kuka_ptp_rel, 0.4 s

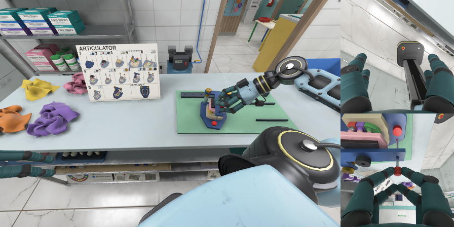R joints 87 136 -85 129 -51 67 31, 293 -405 160, 46 48 -75, -72 70 0, 8, tips 19 -11 131, 19 13 131, -19 6 128, -19 -6 128. L joints 125 65 -101 127 -65 98 -27, 350 216 214, 0 0 -100, 0 -100 0, 112, tips 19 66 131, 19 -66 131, -19 -66 131, -19 66 131. Torso joints 676. Base. Head -33 50. Camera 116 -43 513, 54 -35 -76, -55 -84 0

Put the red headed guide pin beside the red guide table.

R: PTP_REL {A1 0.79, A2 0.06, A3 -2.90, A4 0.00, A5 -1.51, A6 -1.08, A7 -1.07}
R: GRIP(0.0)
